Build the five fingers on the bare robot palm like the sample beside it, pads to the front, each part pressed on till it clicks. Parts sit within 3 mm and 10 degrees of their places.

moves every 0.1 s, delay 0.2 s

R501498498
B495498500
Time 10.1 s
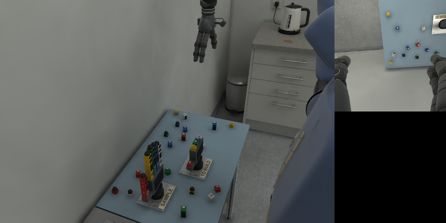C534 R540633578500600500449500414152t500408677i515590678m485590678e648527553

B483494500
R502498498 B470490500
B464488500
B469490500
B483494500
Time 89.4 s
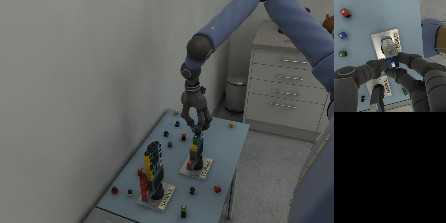C534 R521682491509600496577491437002t500486674i515521678m485499674e593558559

R502513498
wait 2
R502505498
R502499498
R502497498
R502496498
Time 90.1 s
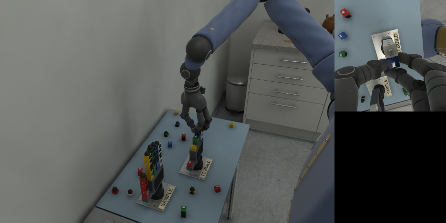C534 R521683491509599496577490437001t500486673i515522677m485498674e592558559

R502495498
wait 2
R501497497t500516492i500484494m500490494
R501498496t500501500i500499500m500501500
R501495496t500499500i500501500m500502500
R500489496t500498500i500503500m500503500
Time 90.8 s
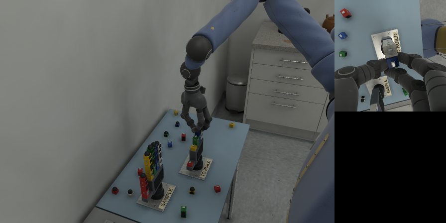C534 R521682491509599496577490437002t500486674i515521678m485498674e593558559

R499479497t500498499i500504500m500504500
R496472498500498501500t500492500i500508500m500514501e508485494
R485476497500493501500t500486501i500511500m500527503
R472485498500488500500t500489502i500507500m500526503
R454494502500484500500t500493501i500502500
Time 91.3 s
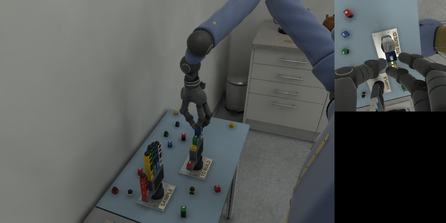C534 R520675490509600496578491438012t500481674i515526678m485503675e595553557

R442498507501480501500t500497501i500498500m500509501e465497473
R437499510501478501500e463496468
R437498508501477501500e462497466
R441499503501477502500e461500465
R446502494501477502500e462502464
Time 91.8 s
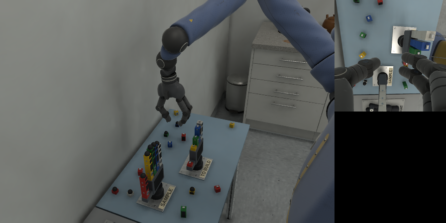C534 R495671494509600499593491465039t500469676i515531678m485529678e580550544

R453512483501477502500e460507463
R459523472501477501500
R467537459501477501500
R473546449501477501500
R479551440501477501500
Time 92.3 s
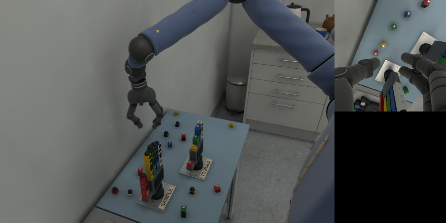C534 R468676489508600502599491507039t500468676i515530678m485530678e559551525

R482551436501477500500e458528454
R484552437501478500500e461529451
R484551443500480500500e465532454
R486548459500484500500e471540471
R489541476500489501500e477543488
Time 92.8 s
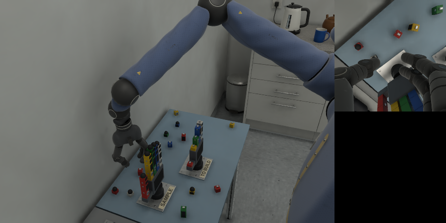C534 R455703460508599507588490546039t500468676i515530678m485530678e536565501

R495529489e486532498
R499515497
R501505499
hold
R501499498500499500500
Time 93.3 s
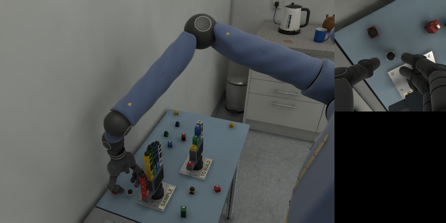C534 R449721448507599508579490561039t500468676i515530678m485530678e526580493

hold
R500499499500500500500
hold
hold
R501506500t500505500i500495500m500495500
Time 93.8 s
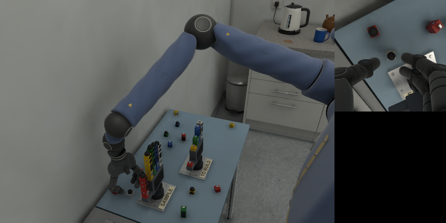C534 R449722448506599508578490561039t500468676i515530678m485530678e526580493

R501514501500501500500
R501519501i500495500e493524505
R501519500t500505500i500495500m500495500e493529509
R501515500t500504500i500495500m500495500e494524506
R500509500t500504500i500495500
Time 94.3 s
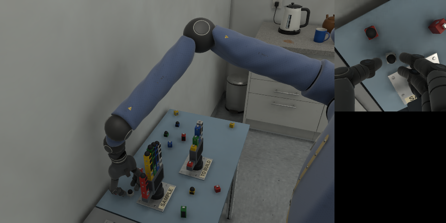C534 R450727449507599508579490560031t500473676i515526678m485526678e524585494

Rt500504500i500495500m500495500
Rt500504500i500495500m500495500
Rt500504500i500495500
Rt500499500i500500499m500495500
Ri500501500m500495500
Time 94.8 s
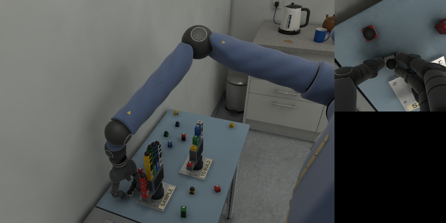C534 R449731449506600508579490560020t500478676i515520678m485520678e523591497

Rm500495500
R501500499m500495500
Rm500495500
Rm500495500
Ri500499500m500498500
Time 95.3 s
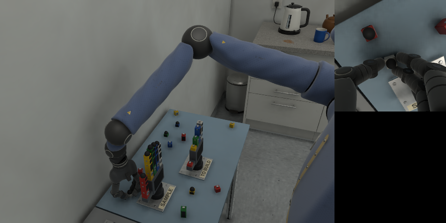C534 R449732449506600508579490560016t500478676i515520678m485514678e523591497

Rt500513495i500489496m500490495
R501499500501501500500t500526488i500478491m500480490
R503496502501502500500t500535481i500471486m500473485
R506489506500504500500i500470485m500479488
R511475520499509500500t500530484i500469486m500484492
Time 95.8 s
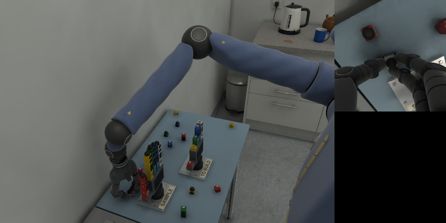C534 R450732449506599508579490560010t500481675i515519678m485507677e523591497

R516462536499515500500t500525488i500473488m500490495
R518453553500520500500t500523489i500474489m500491496
R519450563500523499500t500527487i500471487m500488494
R519450562499523499500t500530484i500468485m500485492
R519452558500522499500t500532482i500467484m500484491e536471537
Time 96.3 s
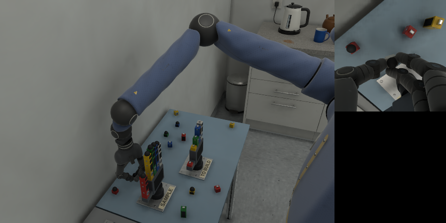C534 R456718464507600506590491542005t500483674i515519678m485501675e533582512

R524451551500522498500i500466484e537468530
R530448545500523498500e540471531
R540447536501524498500i500466483
R549447525501524498500
R557453512501524497500
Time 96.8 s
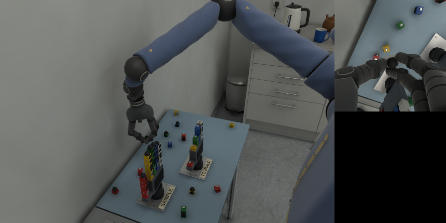C534 R467695491510600502599490506004t500484674i515519678m485501675e555567534

R563461502501524497500e547484530
R566474495501524497500e548476521
R569486492500524496500i500465483m500485492e548475516
R564496493500522496500e542489519
R554502497500519496500e534504523
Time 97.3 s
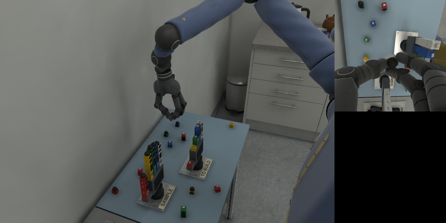C534 R499670499512599498590488459004t500484674i515519678m485501675e583554550

R536505500500514497500
R519504501500508498500
R508502500m500486493
R503500498500501499500t500526486i500469485m500490496
R501499498t500522490i500473488m500494498
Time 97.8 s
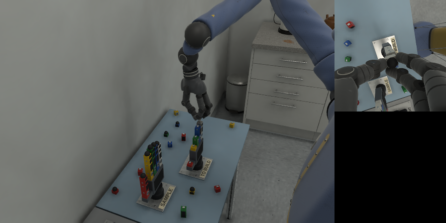C534 R523671498514599494574485434004t500484674i515519678m485501675e599553559

R500499499500500499500
hold
hold
R501499497500500502500
R501499496499500504500
